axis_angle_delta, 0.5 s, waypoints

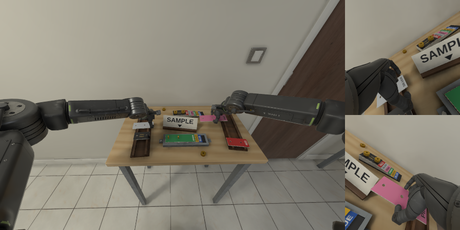R 604 -232 91, 1 15 -99, 100 -8 0, 28, tips 14 12 91, 13 68 91, 5 38 54, -8 34 49, -18 33 45. L 601 89 71, 0 -18 -98, -100 -4 0, 33, tips 13 -8 92, 13 -70 93, 6 -37 62, -8 -34 55, -18 -33 50. Base. Camera 140 -3 507, 77 -2 -64, -2 -100 0

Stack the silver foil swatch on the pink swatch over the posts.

right position: -5.2 13.3 -1.0; rotation: 0.09 -0.01 1.00 3.3; gripper: 1.3; thumb: 0.0 0.4 -0.1; index: 0.0 -0.4 -0.1; middle: 0.0 0.0 0.0; ring: 0.0 0.0 0.0; little: 0.0 0.0 0.0
left position: 3.3 6.7 -2.7; rotation: 0.56 0.02 0.83 1.8; gripper: 3.3; thumb: 0.0 -0.1 0.0; index: 0.0 -0.1 0.0; middle: 0.0 0.0 0.0; ring: 0.0 0.0 -0.1; little: 0.0 0.0 -0.1
base: 0.0 0.0 0.0
